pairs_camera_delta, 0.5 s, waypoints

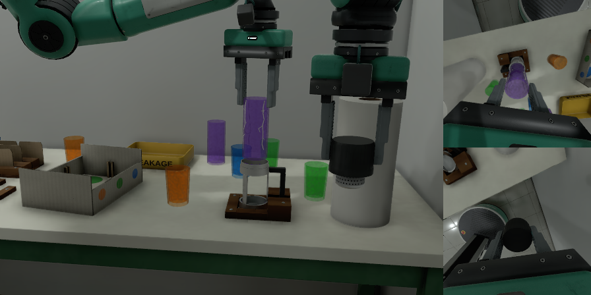R 167 5 574, -1 97 24, 94 9 -33, 53. L 62 -86 801, -1 97 25, -89 -12 45, 46. Base. Camera 326, 1 -97 -25

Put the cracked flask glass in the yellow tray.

R: position x=+0 y=+0 z=+0 grip=-7 | L: position x=+0 y=-6 z=-2 rotation rx=-0.1 ry=+0.0 rz=+0.1 grip=-4 | base forward=+0 left=+0 turn_left=+0.0
